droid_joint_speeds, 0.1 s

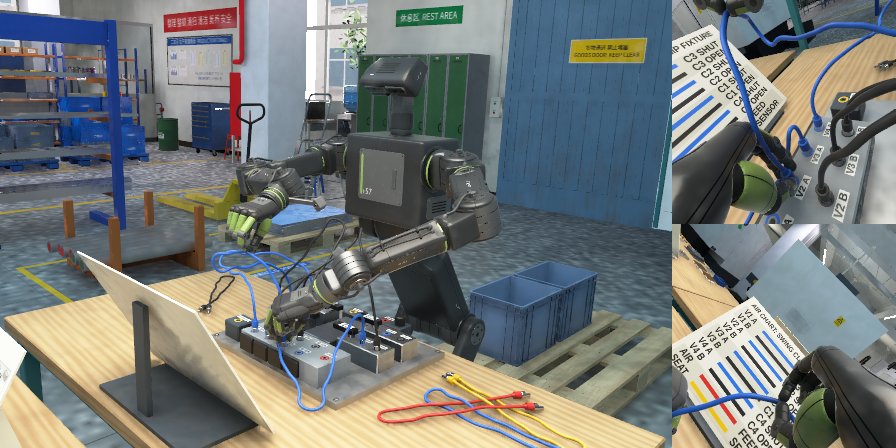R joints 81 6 -81 80 20 -61 60, 638 104 258, 51 6 -86, 78 37 50, 0, tips 17 34 107, 20 49 108, 7 45 63, -10 43 56, -22 42 51. L joints 80 45 -100 72 129 -35 -36, 582 184 85, -8 -29 -95, -74 66 -14, 4, tips 15 -40 123, 24 -59 125, 5 -59 125, -10 -43 56, -22 -42 51. Torso joints 454. Base. Camera 1359 1123 612, -68 -70 -23, -72 69 3

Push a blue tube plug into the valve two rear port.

[0.00, 0.00, 0.00, 0.00, 0.00, 0.00, 0.00, 1.00, 0.000, 0.000, 0.000, 0.000, 0.000, 0.000, 0.000, 0.000, 0.000, 0.000, 0.000, 0.000, 0.000, 0.000, 0.000, 0.00, 0.00, 0.00, 0.00, 0.00, 0.00, 0.00, 1.00, 0.000, 0.000, 0.000, 0.000, 0.000, 0.000, 0.000, 0.000, 0.000, 0.000, 0.000, 0.000, 0.000, 0.000, 0.000, 0.000, 0.000, 0.000, 0.00]
